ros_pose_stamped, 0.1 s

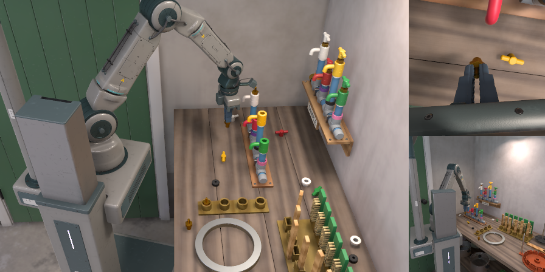R 386 -357 899, 1 0 -100, -87 -50 0, 6. Base. Camera -893 -564 1898, 75 17 -64, 23 -97 1
pose: {position: {x: 0.3864, y: -0.3571, z: 0.8990}, orientation: {x: 0.866, y: -0.501, z: 0.004, w: 0.000}}
gripper: {position: 0.0062}
base: {forward: 0.0000, left: 0.0000, turn_left: 0.000}

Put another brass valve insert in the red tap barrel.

pose: {position: {x: 0.3936, y: -0.3925, z: 0.9369}, orientation: {x: 0.859, y: -0.512, z: 0.004, w: 0.000}}
gripper: {position: 0.0001}
